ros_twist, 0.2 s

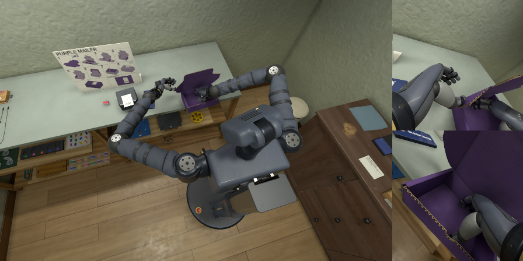R 568 10 816, 2 0 -100, 94 35 2, 92, tips 15 -6 124, 21 101 125, 4 101 125, -12 102 122, -28 101 104. L 638 162 932, 7 -88 -47, -100 -8 -1, 43, tips 14 -20 124, 21 -78 126, 4 -78 125, -12 -79 121, -27 -80 109. Base. Camera -113 254 1810, 42 -14 -90, -27 -96 2

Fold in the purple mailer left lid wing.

right_twist: {linear: {x: 0.000, y: 0.000, z: 0.000}, angular: {x: 0.00, y: 0.00, z: 0.00}}
right_gripper: {position: 0.077}
right_thumb: {thumb_x: 0.000, thumb_y: 0.000, thumb_z: 0.000}
right_index: {index_x: 0.000, index_y: 0.000, index_z: 0.000}
right_middle: {middle_x: -0.001, middle_y: 0.002, middle_z: 0.005}
right_ring: {ring_x: 0.000, ring_y: 0.005, ring_z: -0.001}
right_little: {little_x: 0.000, little_y: 0.000, little_z: 0.000}
left_twist: {linear: {x: -0.051, y: -0.038, z: -0.008}, angular: {x: 0.00, y: 0.00, z: 0.00}}
left_gripper: {position: 0.048}
left_thumb: {thumb_x: 0.003, thumb_y: 0.005, thumb_z: -0.002}
left_index: {index_x: 0.000, index_y: 0.000, index_z: 0.000}
left_middle: {middle_x: 0.000, middle_y: 0.000, middle_z: 0.000}
left_ring: {ring_x: 0.000, ring_y: 0.000, ring_z: 0.000}
left_little: {little_x: 0.000, little_y: 0.000, little_z: 0.000}
cmd_vel: {linear: {x: 0.000, y: 0.000}, angular: {z: 0.00}}
